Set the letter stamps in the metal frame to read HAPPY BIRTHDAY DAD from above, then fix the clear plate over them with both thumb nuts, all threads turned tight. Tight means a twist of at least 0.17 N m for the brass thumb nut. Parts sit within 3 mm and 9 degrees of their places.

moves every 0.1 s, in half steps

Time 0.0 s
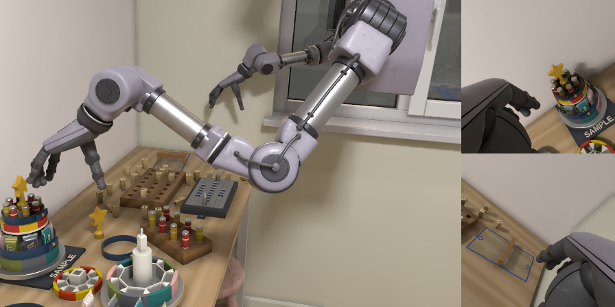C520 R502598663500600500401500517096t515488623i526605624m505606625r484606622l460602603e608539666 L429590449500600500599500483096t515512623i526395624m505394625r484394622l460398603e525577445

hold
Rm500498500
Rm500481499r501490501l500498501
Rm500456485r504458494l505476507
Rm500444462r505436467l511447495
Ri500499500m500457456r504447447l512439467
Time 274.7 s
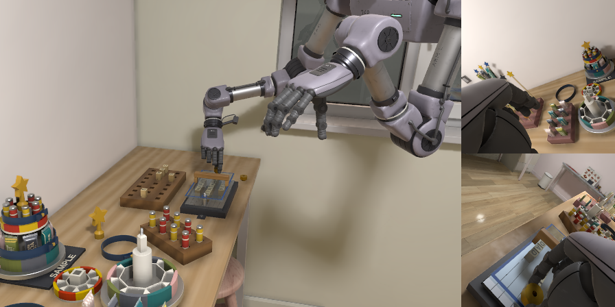C520 R496639601502600496495497400009t513529624i522563625m505544569r489540561l473537556e567559631 L536558447484599494592517534096t515512623i526395624m505394625r484394622l460398603e612569492

R500500504498610502500m500500497r500501497l500500498
R502500504500606502500
R502500502500600504500i498478491m500500497r500501498l500501498
R502500502500598504500
R502500502502592502500m500500497r500501498l500501498
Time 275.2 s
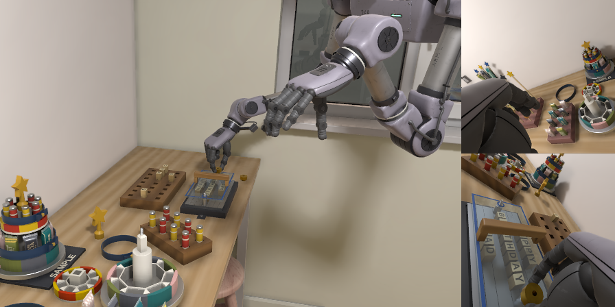C520 R496639602498600496415496447009t514530624i522563626m505544565r488541558l473538553e591562630 L536558447484599494592517534096t515512623i526395624m505394625r484394622l460398603e612569492

R502498502502590502500
R504498500502590504500
R502500500502588502500t505520493m500501499r500501499l500501499
R502500500504596500500
R502500500504606500500
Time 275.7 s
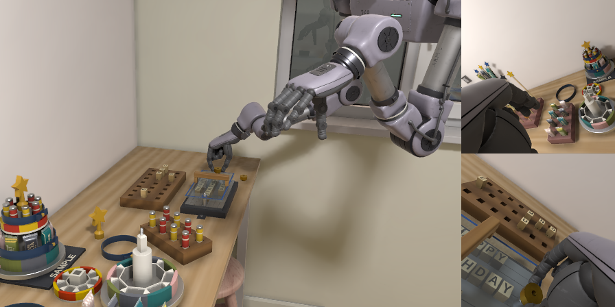C520 R497639602496600499405497530010t515529624i522563626m505545562r488543556l472539551e599568610 L536558447484599494592517534096t515512623i526395624m505394625r484394622l460398603e612569492

R502500498502612502500
R502500498502610502500
R502500498502610500500
R500500498500612498500
R500500498500612498500
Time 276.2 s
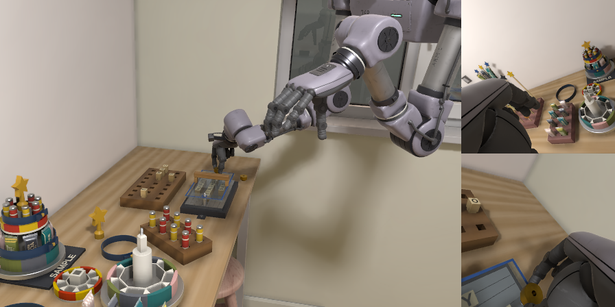C520 R497639601497600503478496597010t515529624i522563626m505545562r488543555l472539551e582570590 L536558447484599494592517534096t515512623i526395624m505394625r484394622l460398603e612569492

R500500498502610498500
R498500498500610498500
R498498498500614498500
R498498500498602498500
R498498500498586498500
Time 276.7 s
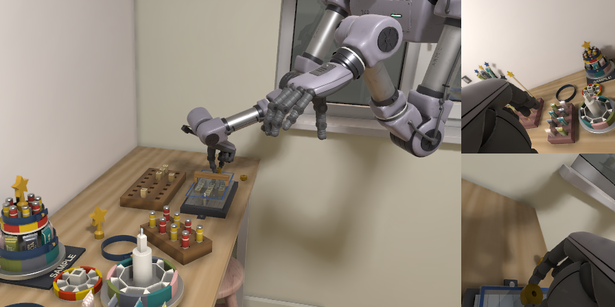C520 R497639601501600505572496570010t514529624i522562625m505545562r488543555l472539551e554563586 L535558447484599494592517534096t515512623i526395624m505394625r484394622l460398603e612569492

R498498500498560498500
R498498500498534498500
R500498500498514498500
hold
hold
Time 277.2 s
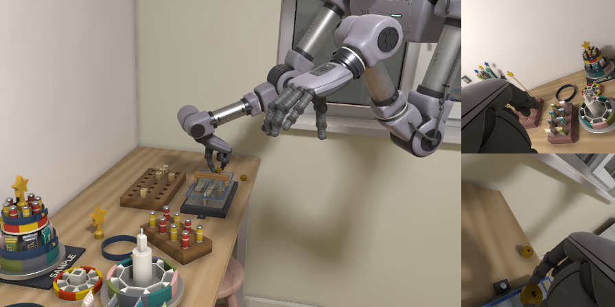C520 R497639600504600504589495545010t515529624i522562625m505545562r488543555l472539551e546559588 L535558447484599494592517534096t515512623i526395624m505394625r484394622l460398603e612569492

hold
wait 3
R500498500500494500500t503514496i499486495l500501500
R500498500500488500500t501503499i500497499l500501500
R500498500500480500500t500499500i500501500l500499500
R500498500500468500500l500499500
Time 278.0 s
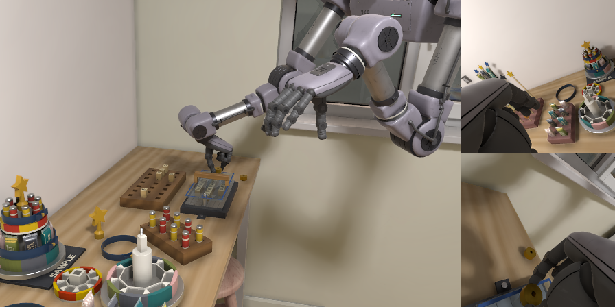C520 R497638600503600504585495553012t515527624i522564626m505545562r488543555l472540551e548560587 L535558447484599494592517534096t515512623i526395624m505394625r484394622l460398603e612569492

R500498500500448500500t499500500
R502500502500430500500t500499500i500500499
R502502502500410500500t500496500i500503500
R502502502500396502500t500496500i500504500
R504502502500390502500
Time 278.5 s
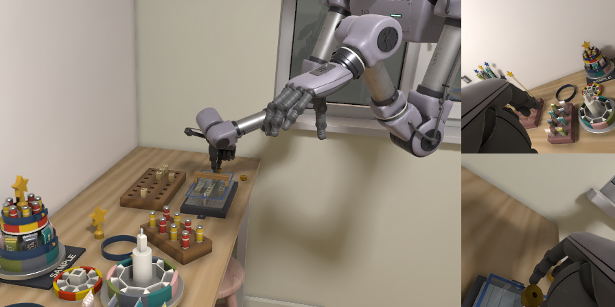C520 R497638601500600504528496596017t515524624i522567626m505545562r488543555l472539551e567567586 L535558447484599494592517534096t515512623i526395624m505394625r484394622l460398603e612569492

R504502502500392502500t500499500m500499505r500498504l500499503
R500500504500388502500t500501500m500498507r500497506l500499505
R500500504500386502500m500499509r500497507l500500506
R498500502500390502500m500500506r500499506l500499505
R498500502500390502500m500501505r500500505
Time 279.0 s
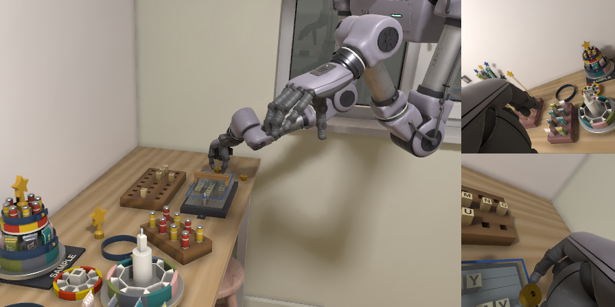C520 R497638602497600503432496573018t515524624i522569626m505543571r489539563l473538557e593570598 L536558447484599494592517534096t515512623i526395624m505394625r484394622l460398603e612569492

R498500502498390502500l500499502
R498500502498392502500m500500502
R496498502498400502500l500500501
R496498502496408500500
R496500502496412500500
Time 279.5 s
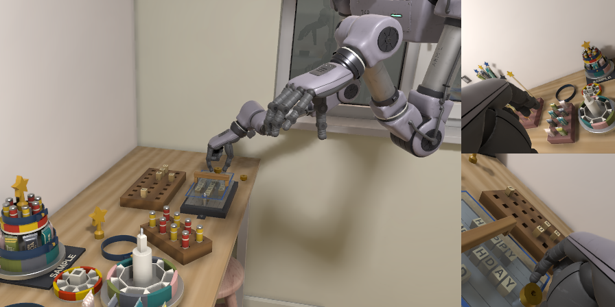C520 R497639602496600499401496485018t515524624i522569626m505543574r489540566l473537559e598565620 L536558447484599494592517534096t515512623i526395624m505394625r484394622l460398603e612569492

R496500500498412500500
R496500498498410498500
R496498498498406498500
R498498498496404498500
R498498496496396498500
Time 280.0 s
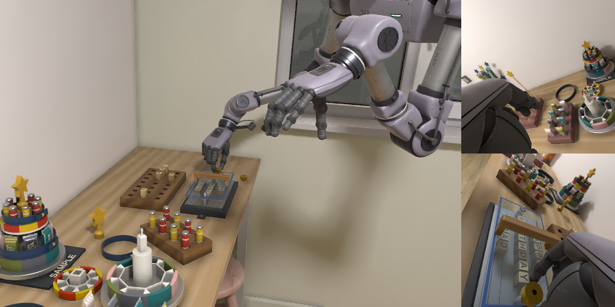C520 R496639602498600497447497415018t515524624i522569626m505543574r489540566l473537559e581559635 L536558447484599494592517534096t515512623i526395624m505394625r484394622l460398603e612569492

R496496496496390498500
R496496496498388496500
R498496496498390496500
R500496494498388496500
R500496496500388496500
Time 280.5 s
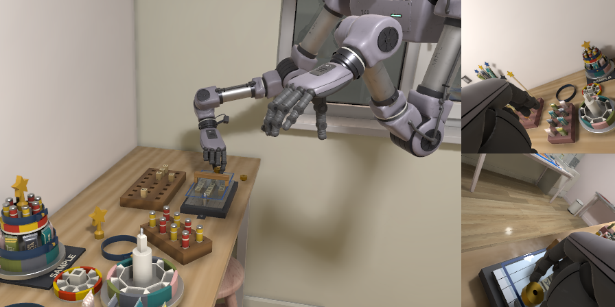C520 R496639601502600497546496411018t515524624i522569626m505543574r489540566l473537559e553559620 L535558447484599494592517534096t515512623i526395624m505394625r484394622l460398603e612569492

R500498496502390498500
R502498494502390498500
R502498494502398496500
R502496496502412496500
R502496498502440498500
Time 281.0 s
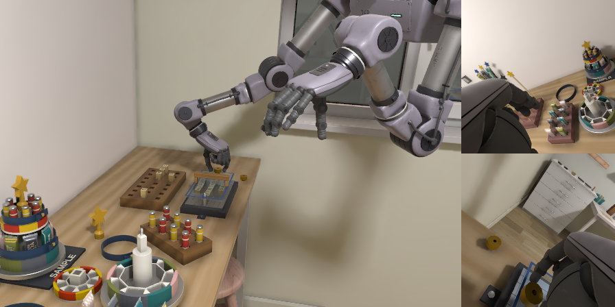C520 R497639600504600500599496488018t515524624i522569626m505543574r489540566l473537559e539555596 L535558447484599494592517534096t515512623i526395624m505394625r484394622l460398603e612569492

R502500500502468498500
R500500500502486498500
R500498498502496500500
hold
R502500500500500500500
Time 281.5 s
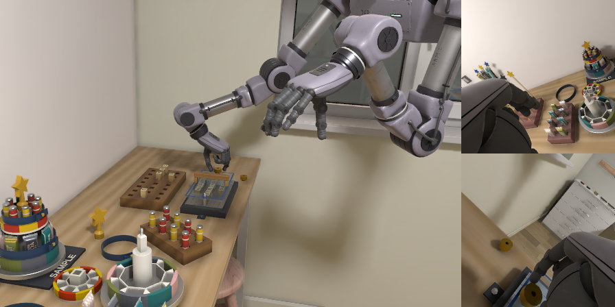C520 R497638600505600502600495503018t515524624i522569626m505543574r489540566l473537559e540556593 L536558447484599494592517534096t515512623i526395624m505394625r484394622l460398603e612569492

R498500500i500499500
R498500500500504500500t501503500i500495500
R500500500500510500500t500504500i499494500
R500500500500520500500i499494500
R500500502500528500500t500503501i500499500
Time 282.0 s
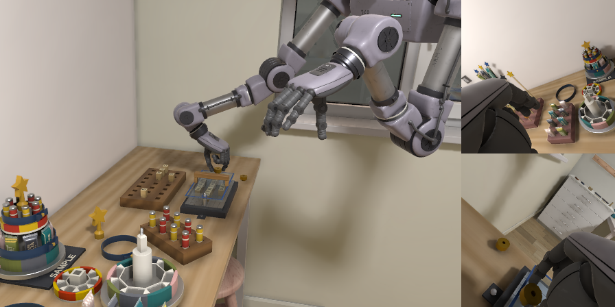C520 R497638600505600501600495495013t515527624i522564626m505543574r489540566l473537559e540556595 L536558447484599494592517534096t515512623i526395624m505394625r484394622l460398603e612569492

R498500502500544500500t501501500i500496499
R498500502500564500500t502518495i498480493m500500498r500500498l500500499
R498500502500586500500t504532486i497466483m500500497r500500497l500500497
R498500502498600502500t506540480i497460476m500500497
R496500504498610502500m500500497r500500497
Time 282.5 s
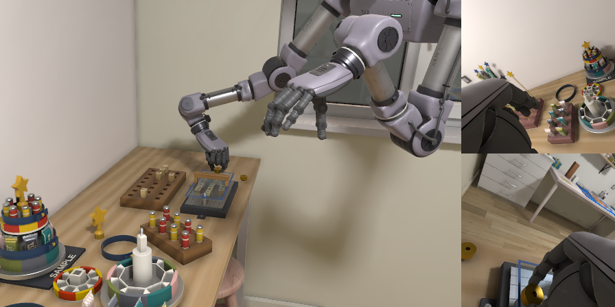C520 R497639601504600499575496434008t511530623i522562625m505544572r489540563l473537557e545557610 L535558447484599494592517534096t515512623i526395624m505394625r484394622l460398603e612569492

R496500502498610500500t510539481i497460476m500500497r500500497l500500498
R496498502498614502500m500500497l500500498
R498498502498610504500m500500497r500500497l500500498
R498498502498612502500m500500497l500500498
R498500502500614502500t512538481m500500497r500501497l500501498
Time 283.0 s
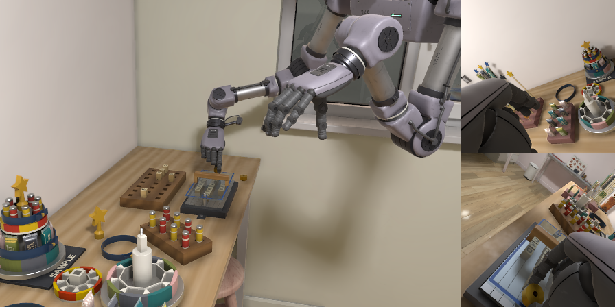C520 R496639601502600496482496402007t510531623i522562625m505544567r489540559l473537554e570559633 L536558447484599494592517534096t515512623i526395624m505394625r484394622l460398603e612569492

R498500502500610504500
R500500504500602504500m500500497r500501498l500501498
R500500504500598502500
R500500502502592502500
R502498502502590502500i497459475m500501499r500502499l500501499
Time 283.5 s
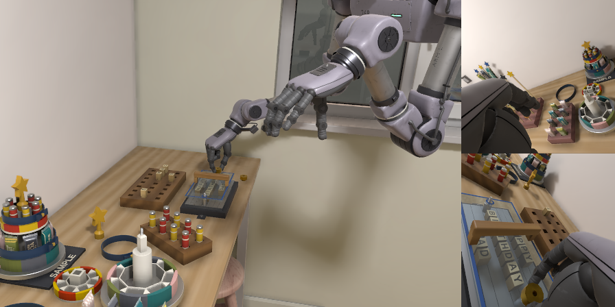C520 R497639601498600496409496458008t512531623i522562625m505544563r488541557l473539552e594563628 L536558447484599494592517534096t515512623i526395624m505394625r484394622l460398603e612569492

R502498502502590502500
R500498502502590502500
R502498502502584502500t512539480l500501500
R502498502502580502500
R500498502502574500500
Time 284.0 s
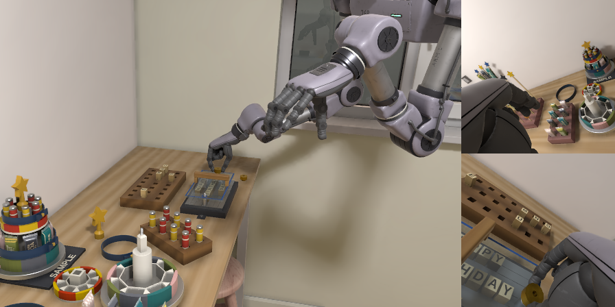C520 R497639601495600499407496536008t512531623i522562625m505545563r488543556l472540551e599568608 L536558447484599494592517534096t515512623i526395624m505394625r484394622l460398603e612569492

R500498502502570500500
R500498502502566500500
R500498502502564500500
R500498502500566500500
R500498502500564500500t515539480
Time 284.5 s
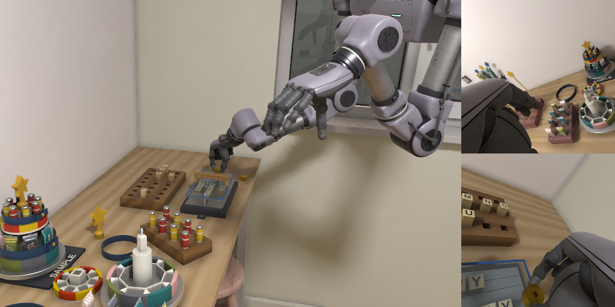C520 R497639601496600502446496584007t509531623i522562625m505545563r488543556l472540551e590570595 L536558447484599494592517534096t515512623i526395624m505394625r484394622l460398603e612569492

R502498502502552498500
R502498502502536498500
R500498504500526498500t518539479
R500500502500490500500
hold
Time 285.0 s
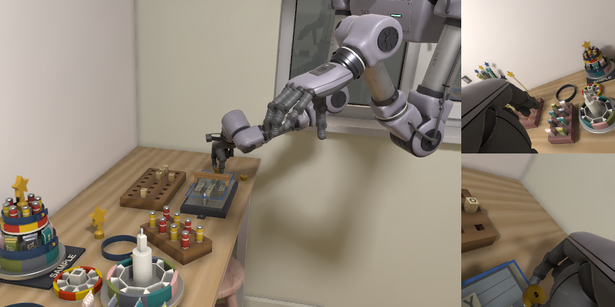C520 R497639601497600504467495594007t508531623i522562625m505545563r488543556l472540551e585570591 L535558447484599494592517534096t515512623i526395624m505394625r484394622l460398603e612569492

hold
Rt518540479
hold
R500498502t510522493i498477491
Rt499500500i500499500
R500496502i500501500
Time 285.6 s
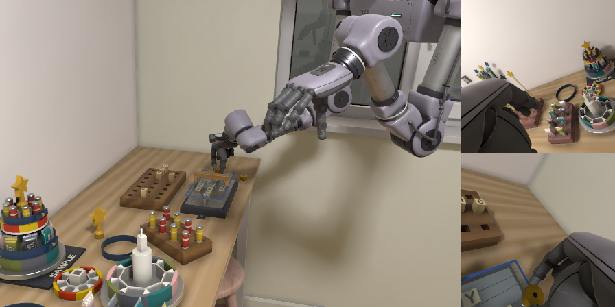C520 R497639601496600504464495593010t508529624i522562626m505545563r488543556l472540551e586570592 L535558447484599494592517534096t515512623i526395624m505394625r484394622l460398603e612569492

Rt500500499
R502494500t501500499i500501499
R500490500
R500476500t502496500i501504500m500500501
R500456500t505492501i501509500m500499505r500498505l500499504
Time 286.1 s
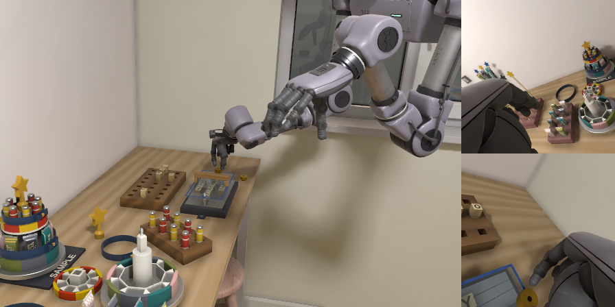C520 R497634601496600504464495593014t509526623i522566625m505545563r488543556l472540551e586570592 L535558447484599494592517534096t515512623i526395624m505394625r484394622l460398603e612569492

R500452500t505493501i501507500m500500506r500497506
R500466500t504497501i500503500m500500506r500498507l500499504
R500482500m500500506r500499505l500499504
Rm500499505r500500504l500499504
Rt501500500l500499503
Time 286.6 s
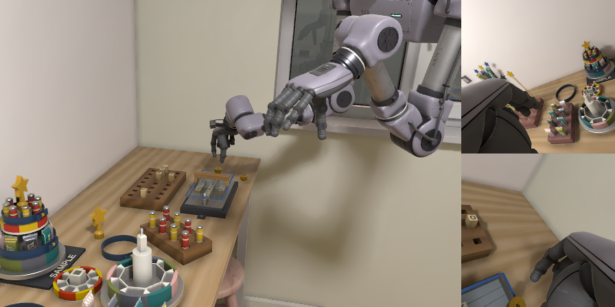C520 R497628601496600504464495593021t514522624i523571625m505543573r489540565l473538558e588570592 L535558447484599494592517534096t515512623i526395624m505394625r484394622l460398603e612569492

Rt501500500m500500502l500499502
Rr500500501
B501502505
B503507518
B505514536
B507520551
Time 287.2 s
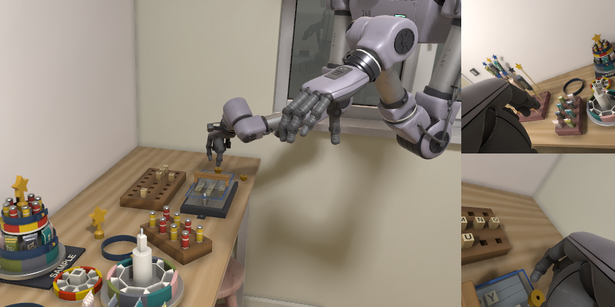C520 R494628588496600504458495590021t515521624i523571625m505544574r489540566l473537560e585570587 L543558437484599493590517541096t515512623i526395624m505394625r484394622l460398603e615569489

B508523559
B508523560
B507520551
B505515538
B503508521
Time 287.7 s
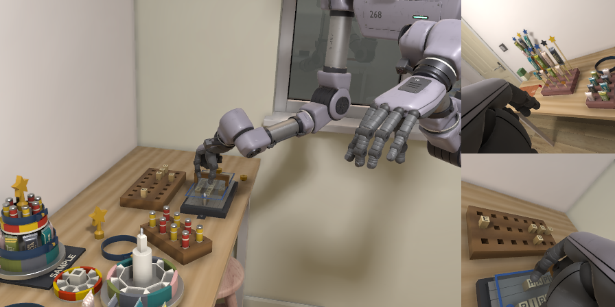C520 R489628552496600503441495581021t515521624i523571625m505544574r489540566l473537560e578570568 L566558413486599490580517557096t515512623i526395624m505394625r484394622l460398603e628569478

hold
hold
hold
hold
hold
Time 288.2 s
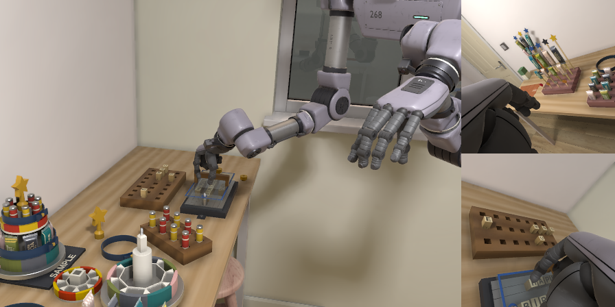C520 R489628553495600503441495581021t515521624i523571625m505544574r489540566l473537560e578570568 L565558414486599490580517557096t515512623i526395624m505394625r484394622l460398603e628569478

R504500507500498500500
R509500519500496500500
R521500546500490500500
R535500571500484500500
R545500593500478500500
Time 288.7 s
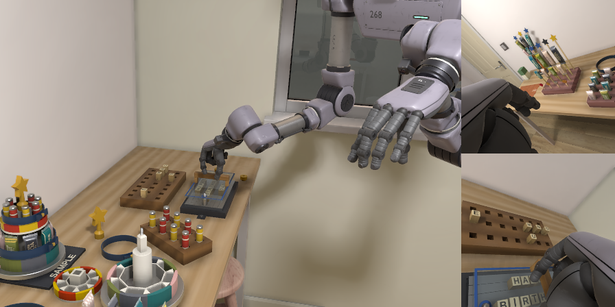C520 R494628565495600502434495575021t515521624i523571625m505544574r489540566l473537560e584569578 L565558414486599490580517557096t515512623i526395624m505394625r484394622l460398603e628569478

R551500606500474500500
R554500611500474500500
R551500608500474500500
R552500610500474500500
R551500608500476500500
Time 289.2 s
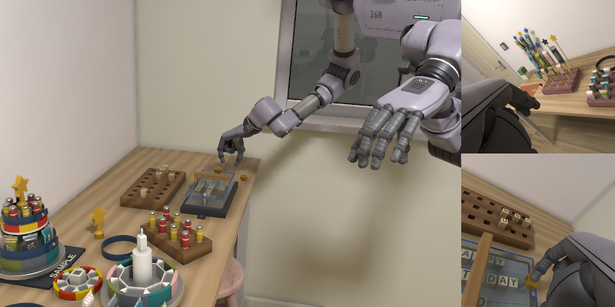C520 R508628595495600501418495556021t515521624i523571625m505544574r489540566l473537560e597554615 L565558414486599490580517557096t515512623i526395624m505394625r484394622l460398603e628569477

R553504608500474500500
R551510608500474500500
R543530591500476500500
R534548573500476500500
R521560542500482500500
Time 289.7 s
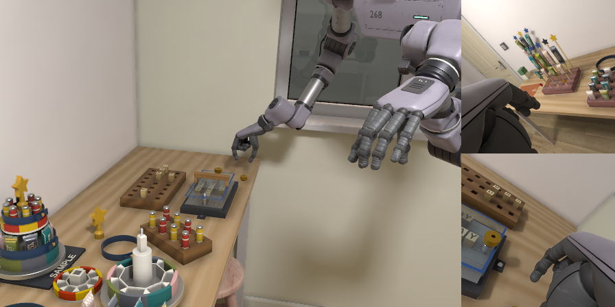C520 R520636619495600501407495536021t515521624i523571625m505544574r489540566l473537560e597532639 L566558414486599490580517557096t515512623i526395624m505394625r484394622l460398603e628569478

R511562520501486498500
R503544503
R502524501
R500508500
hold
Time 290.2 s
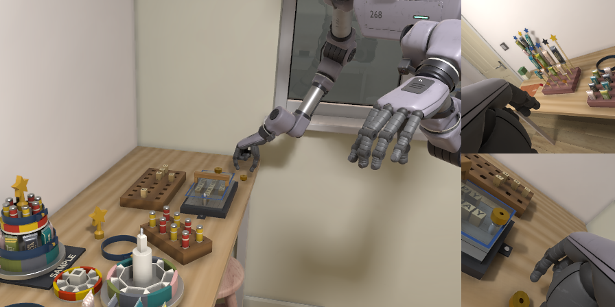C520 R521644620495600500405495532021t515521624i523571625m505544574r489540566l473537560e596538635 L565558414486599490580517557096t515512623i526395624m505394625r484394622l460398603e628569478

hold
R500500500
hold
R499502502
hold
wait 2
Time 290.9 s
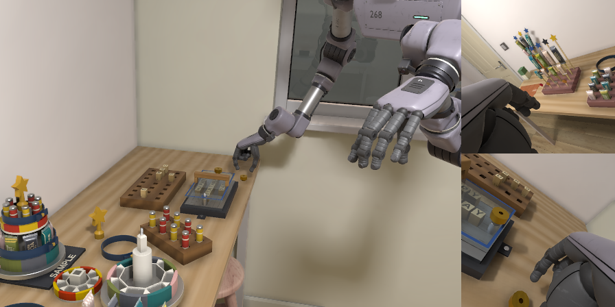C520 R521644620495600500405495532021t515521624i523571625m505544574r489540566l473537560e596538635 L566558414486599490580517557096t515512623i526395624m505394625r484394622l460398603e628569478

R498510499
R498520499
R498526499
R498526499
R498522499
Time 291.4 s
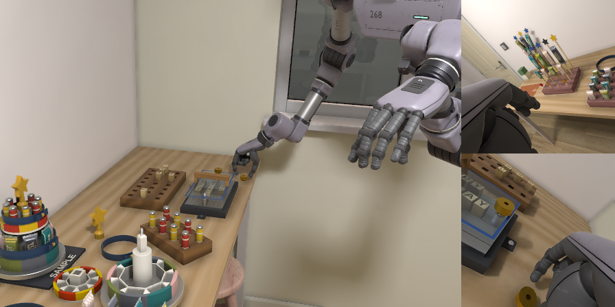C520 R520650620495600500405495532021t515521624i523571625m505544574r489540566l473537560e596542631 L566558414486599490580517557096t515512623i526395624m505394625r484394622l460398603e628569478

R500516500
R500508500
hold
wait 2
Rt500503500i500497500
R500502500t500505500i500496500
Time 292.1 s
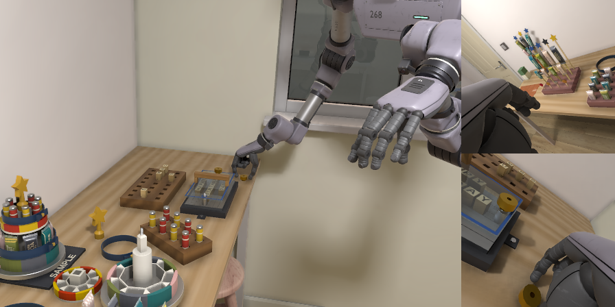C520 R520651620495600500405495532021t515522624i523570625m505544574r489540566l473537560e595543630 L565558414486599490580517557096t515512623i526395624m505394625r484394622l460398603e628569478

R500504500i500496500
Rt500504500i500496500
Rt500504500i500496500
R499498502i500496500
R500492500t500499500i500495500
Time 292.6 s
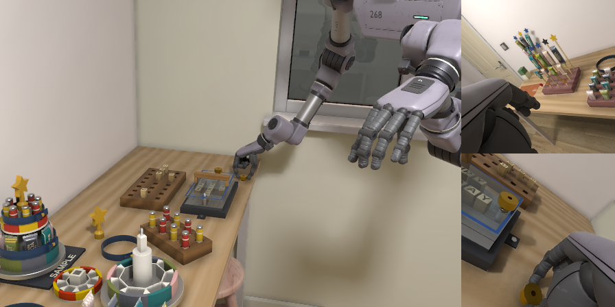C520 R520652620495600500405495532012t515527624i522565626m505544574r489540566l473537560e595543630 L566558414486599490580517557096t515512623i526395624m505394625r484394622l460398603e628569478

R500484500t501503499i500496499
R500462500t501509498i499492497m500500498r500500498l500500498
R498440499499498502500t501516496i499489496m500500497r500500497
R497428495500490500500i499488496m500500497l500500497
R493424483500482500500t502515496i499487496m500500497r500500497
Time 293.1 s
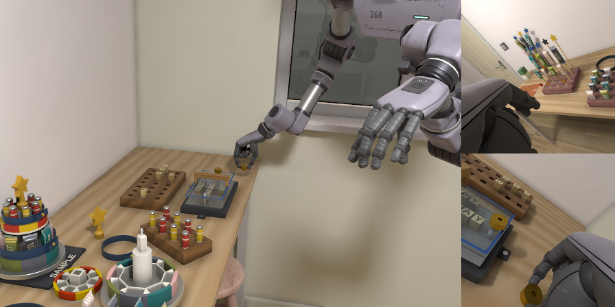C520 R520640620495600500404495529010t514529624i522563625m505544571r489540563l473537557e595534638 L566558414486599490580517557096t515512623i526395624m505394625r484394622l460398603e628569478

R480434456500468500500m500500497r500500497l500500498
R467450431500456500500m500500497l500500498
R457472409498448499500t504513496m500500497r500500497l500500498
R451490399498444499500
R455498402499448502500m500500497r500501497l500501498
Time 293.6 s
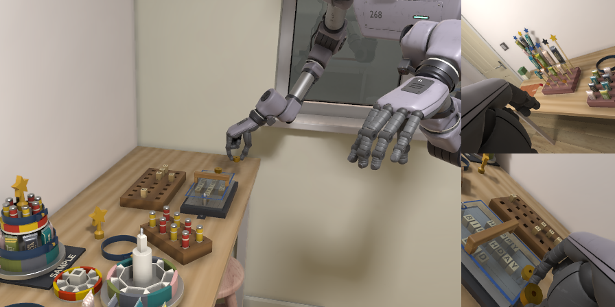C520 R511628601496600498401496488010t514529624i522563625m505544567r489540559l473537554e589531641 L565558414486599490580517557096t515512623i526395624m505394625r484394622l460398603e628569478

R458498412499452502500
R458498418500452500500m500500497r500501498l500501498
R457500416500452500500
R458500412502450501500
R456500405502446501500m500501499r500501499l500501499
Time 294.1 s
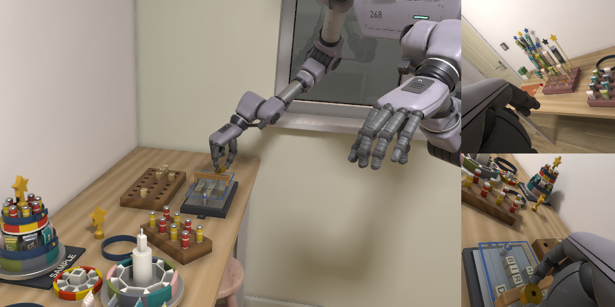C520 R499628576497600496416495446010t514529624i522563625m505544564r488541557l473539552e583545630 L566558414486599490580517557096t515512623i526395624m505394625r484394622l460398603e628569478

R453500400501444498500
R456504405501442498500
R461510421500444500500
R475522451500454500500
R489530476500466500500
